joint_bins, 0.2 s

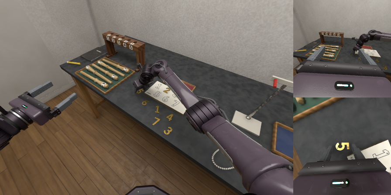R joints 61 -2 -34 37 -53 -51 -130, 714 -1 33, 37 21 -91, 49 -87 0, 63. L joints -9 15 48 135 -72 -3 -132, 466 284 283, 87 -48 -7, -49 -87 -8, 110. Torso joints 688. Camera 134 -4 597, 66 -5 -75, -7 -100 0

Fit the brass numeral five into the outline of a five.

132 124 126 116 136 133 121 145 128 128 128 128 128 128 128 255 128
